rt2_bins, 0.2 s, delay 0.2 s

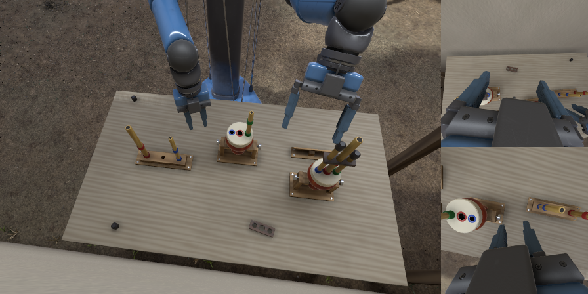R 514 -18 207, 25 11 -96, 36 -93 -1, 34. L 631 259 424, 62 -15 -77, -23 -97 0, 94. Base. Camera 911 112 881, -43 -7 -90, -12 99 -2

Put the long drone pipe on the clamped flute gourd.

0 133 104 113 126 135 116 163 128 128 128 128 128 128 0 128 128 128
